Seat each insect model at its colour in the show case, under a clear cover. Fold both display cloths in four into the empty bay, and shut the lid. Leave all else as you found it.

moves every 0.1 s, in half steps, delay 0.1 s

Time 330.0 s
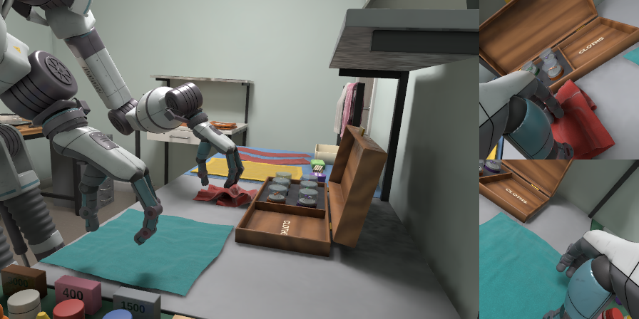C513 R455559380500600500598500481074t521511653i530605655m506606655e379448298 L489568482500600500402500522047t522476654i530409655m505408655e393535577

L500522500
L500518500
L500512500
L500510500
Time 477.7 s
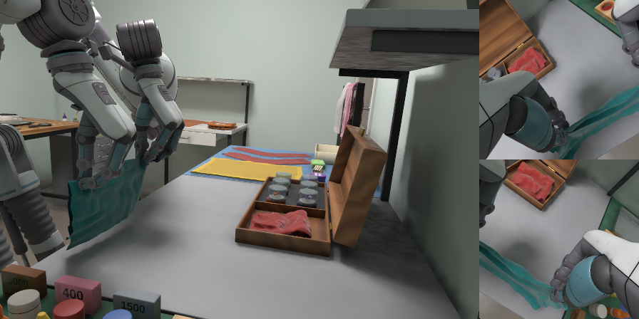C513 R442540386465593507592535483000t521550654i530567655m505561655e373442296 L453540434466594510410465525000t521453654i531436655m506439654e428531537

R525510495498500499500 L523510494499500497500e539464521
R529520493499500494500 L530518494e538464525
R530520494499500494500 L532518495499500494500e526474519
R529520493499500494500 L530518494497500493500e509488511
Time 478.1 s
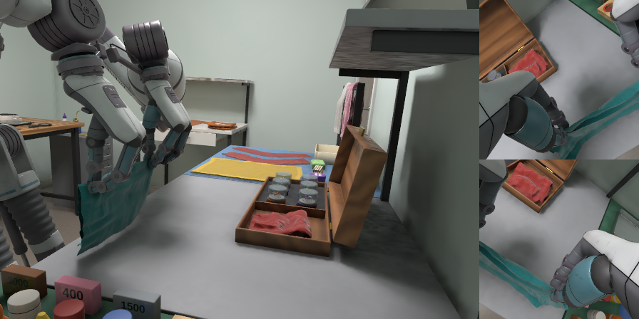C513 R447542385466594506592534483000t521550654i530567655m505561655e376443297 L458542433467594510409466525000t521453654i531436655m506439654e436524540

R529518493500500493500 L526520493497500493500e500498507
R526520493500500493500 L526520493497500493500
R529520493499500494500 L528520494
R528520494497500493500 L529518493497500493500
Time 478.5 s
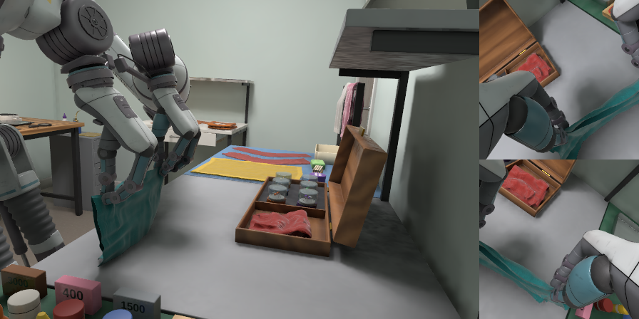C513 R453546384470595506594531483000t521550654i530567655m505561655e379444297 L463546431471595509408470526000t521453654i531436655m506439654e438522541

R530518494497500493500 L530518494497500493500
R529518493500500493500 L529520493497500493500
R529516493500500493500 L529518493497500493500
R529516493499500494500 L530516494
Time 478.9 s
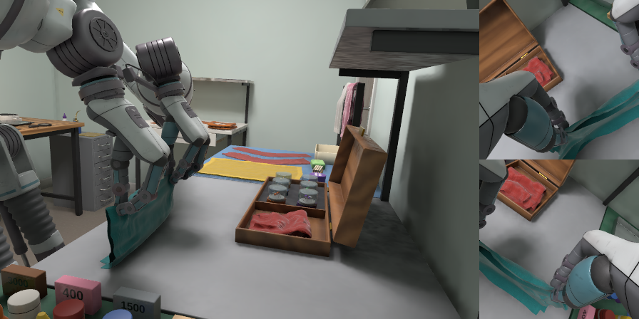C513 R459549382474596505595526482000t521550654i530567655m505561655e382445298 L469550430475596508407474526000t521453654i531436655m506439654e438522541

R530514494499500494500 L530514494499500494500
R533514493499500494500 L533514493497500493500
R532514492500500493500 L532514492497500493500
R529514493499500494500 L530512494497500493500
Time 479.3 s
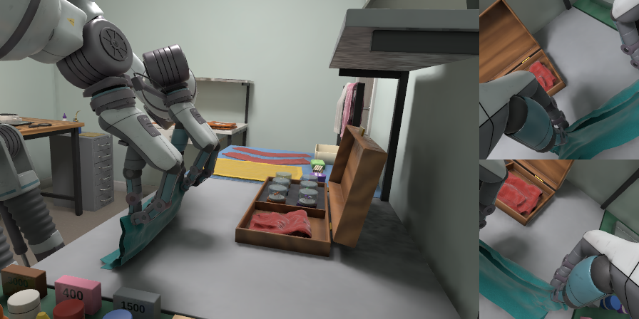C513 R465552381477597504596523482000t521550654i530567655m505561655e385447299 L476553428479597506406478527000t521453654i531436655m506439654e438522541

R526512493499500494500 L528510494e507492500
R522510495499500494500 L521508494498500496500
R517506497 L517506497
R508504498
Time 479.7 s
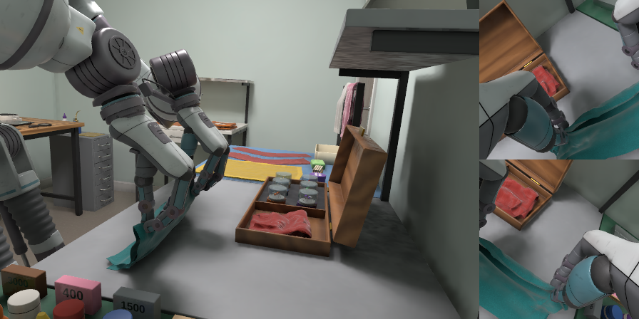C513 R471555380481598504596519482000t521550654i530567655m505561655e388448300 L481555427481598505406481527000t521453654i531436655m506439654e439521541

hold
hold
L500500500
hold
hold
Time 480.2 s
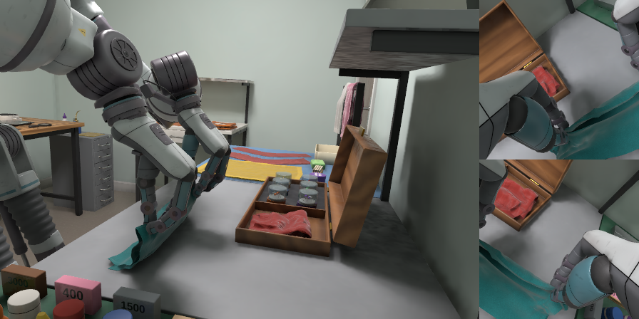C513 R471555379481598504596519482000t521550654i530567655m505561655e388448300 L482555427482598505406481527000t521453654i531436655m506439654e439521541

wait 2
R503500499 L503502499501500498500
R508502498 L508504498
R517506497499500497500 L515506496
R521508494 L521508494498500499500
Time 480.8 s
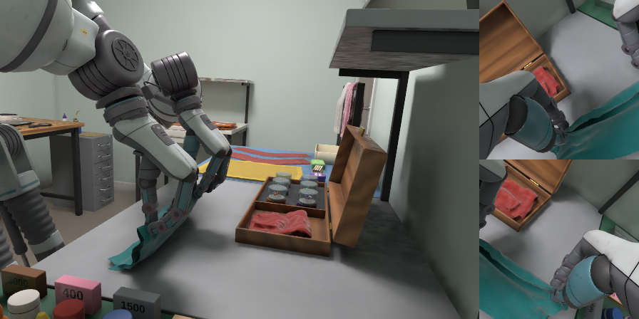C513 R472555379481598504596519482000t521550654i530567655m505561655e389449300 L483556427482598506405481527000t521453654i531436655m506439654e439521541

R523510494e518498505 L523510494499500497500
R522510495 L522510495499500497500
R522514495499500497500 L521514494
R519518496 L519516496
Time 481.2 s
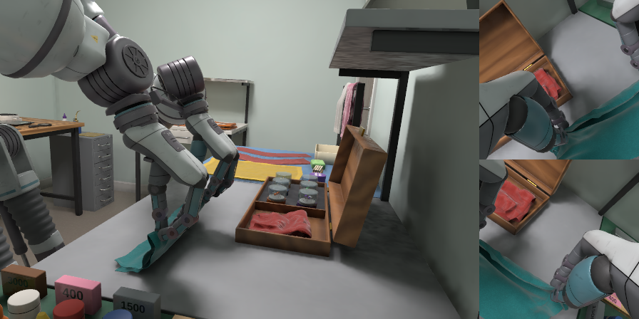C513 R477557378482598504597518482000t521550654i530567655m505561655e392449301 L487558426483598505405482527000t521453654i531436655m506439654e440521539

R517520497 L518520495
R517520497 L517520497
R515522496 L517522497
R514524497 L514524497
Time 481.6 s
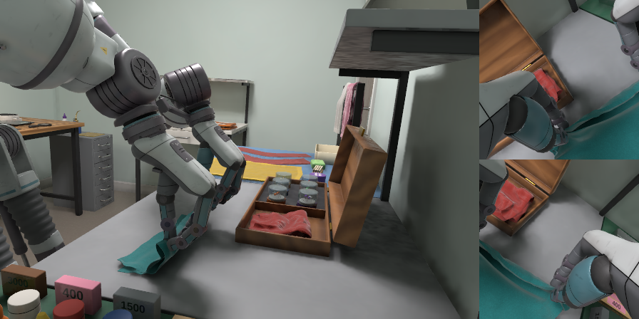C513 R480561378483599503597517482000t521550654i530567655m505561655e395450302 L491562425483598505405483527000t521453654i531436655m506439654e440521538

R512524496 L512524496e498498499
R511520498 L511520498e500498500
R509516497 L510516499e500498500
R506514499 L506514499
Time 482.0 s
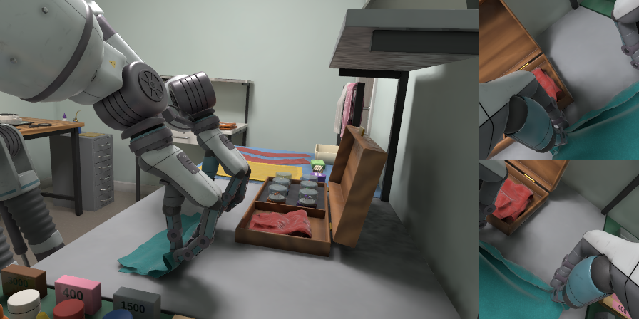C513 R483565377484599503597517482000t521550654i530567655m505561655e397452304 L494566424484598505405483527000t521453654i531436655m506439654e440521537

L503506499
hold
hold
hold
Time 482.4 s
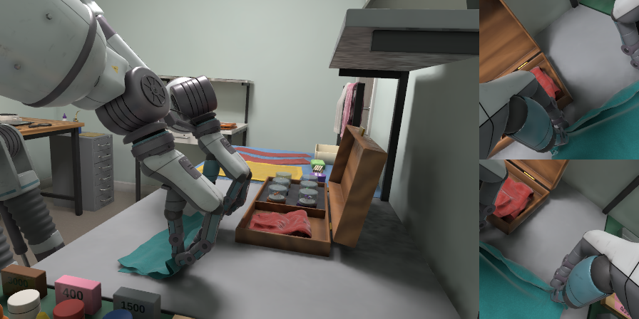C513 R484567377483599503597517482000t521550654i530567655m505561655e398453304 L494567424483598505405483527000t521453654i531436655m506439654e440521537

hold
R501502498498500496500t501514495i500491497m501497498 L503500499499500494500t501484495i499509497m500502499
R503500499498500489500t501502498i500501499m500507500 L503500499496500488500t501496497i499497499m500492500
R503500499497500486500t500488499i500514500m500517500 L503500499496500485500t500509499i499492498m500482501
R502496501498500484500t500483499i500518500m500515500 L501498498496500485500t500515499i499482500m500485500
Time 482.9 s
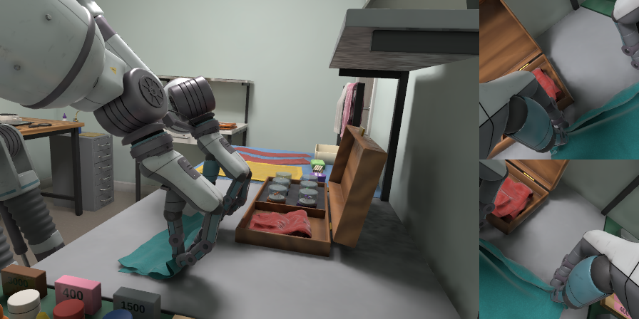C513 R484567377486599502597514482000t522550654i530567655m506562654e397453304 L495568424487599504405486527000t521453654i531435656m506437654e439522538

R502498501497500486500t500483500i500514500m500515500 L501496498496500485500t500515500i500482500m500486500
R503500499497500486500t500492500i500505499 L503498499496500485500t500508500i500490500
R503500499498500484500 L503498499496500485500
R501498498498500484500i500499500 L503498499496500485500
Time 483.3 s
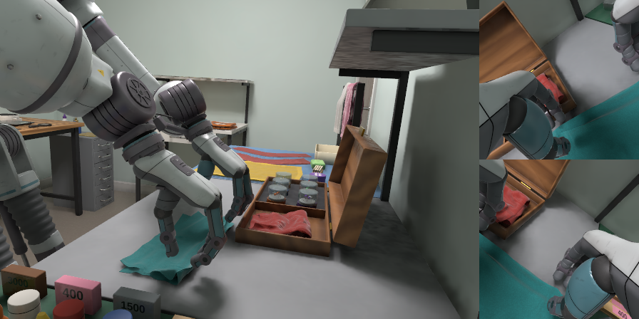C513 R485566376496600501598504482029t522533653i530584655m506582654e395455304 L495567424497600501404497527029t521467653i530417654m506418654e437523541

R502496501497500483500 L503498499496500485500
R503496499496500485500 L503498499496498485500t500499500
R503498499497500486500 L503498499494500487500
R503498499497500486500 L501498498496500488500e495502511
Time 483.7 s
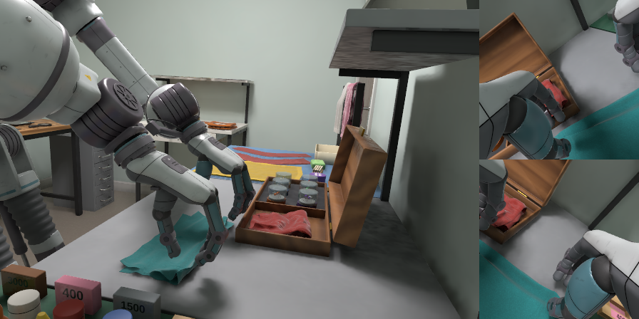C513 R486566376507600499598493482030t522533653i530583654m505583654e393456303 L497567424508600498404508527031t521468653i530417654m506417654e435525543

L503498499498500492500
hold
R500500500501500498500
hold
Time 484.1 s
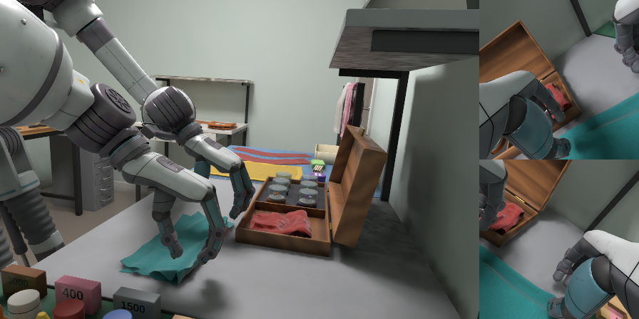C513 R486565376513599497597486482030t522533653i530583654m505583654e392458303 L497566423514599497405514527030t521467653i530417654m506417654e434525544

hold
R500500500
L499500502
R497502501 L498502503
R494504501 L496504509499500497500
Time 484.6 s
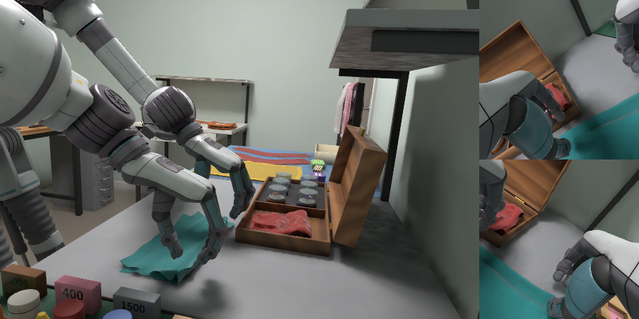C513 R487565376514599498597486482030t522533653i530583654m505583654e391458303 L497566424513599497405514527030t521467653i530417654m506417654e434525544

R492506502499500497500 L494504513
R489506502 L492506516499500497500
R489506502499500497500e500500500 L492506516499500497500
R489506502499500497500e502500501 L492508516499500497500
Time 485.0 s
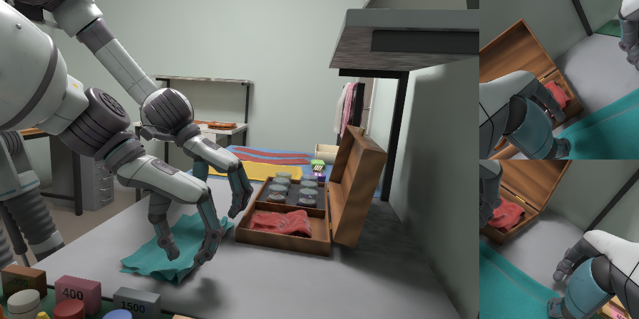C513 R485567377515599497597484482030t522533653i530583654m505583654e391458303 L496567426515599496405516527030t521467653i530417654m506417654e433525547

R491508503499500497500 L495510516499500497500
R492512502499500497500 L496512514
R496518499 L496516507498500499500
R498520499 L497518501
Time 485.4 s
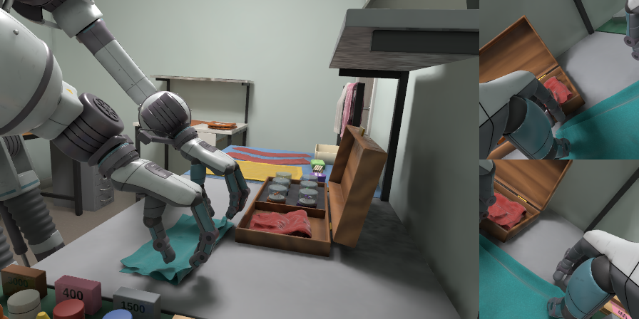C513 R483568377517598497597482482030t522533653i530583654m505583654e391459303 L495569429517598496405517527030t521467653i530417654m506417654e430526550

R499520502 L498520499
R499516502 L498518499
R499512502 L497514501
R498508499
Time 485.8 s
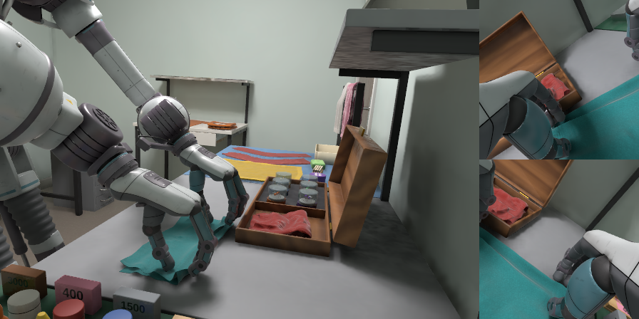C513 R483572377517598497597482482029t522533653i530583654m505583654e392461303 L494573429517598495405518527030t521467653i530417654m506417654e429528550

hold
Lt500502501
Rt500498501 L503504499
Rt500497501 Lt500503501
Lt500503501
R497506501t499496501 L497506501t500504501
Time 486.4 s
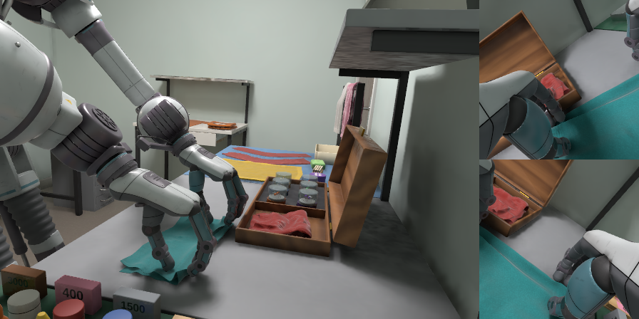C513 R482572377517598497597483482028t522535653i530583654m505583654e392461303 L494573429517598495405517527028t521466653i530417654m506417654e428528550

R492506502 L493506503e499498504
R486506503500500500500 L485506504
R478506505t500494501 L479506506502500501500t501506501
R472506506499500502500t500493501 L472506506t500507501
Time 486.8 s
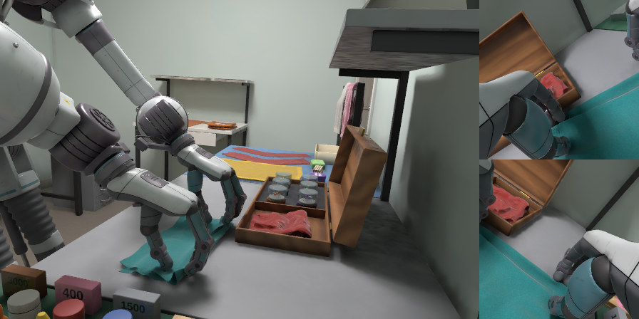C513 R481572378517599497597483482026t521536653i530583654m505583654e391461303 L492573430517598495405517527027t521464653i530417654m506417654e428527551

R470506506t500492502 L471506507
R472506506t500491502 L471506507t500508501
R472506506502500501500 L474506507502500501500t500508501
R473508504501500503500t500491501 L475506505502500504500
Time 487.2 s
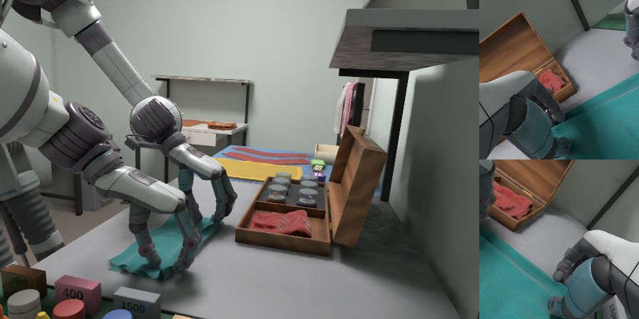C513 R476572379516599497597483482027t521535653i530583654m505583654e389461303 L487573431516599496405517527028t521466653i530417654m506417654e426529553

R476508503t500491501 L479508506501500506500t500508501e498500506
R483508503499500504500t500491501 L487510506502500511500
R489508502501500506500t500491501e504496501 L495510504504500515500
R494508501501500506500e507494500 L500510500505500518500t500508502
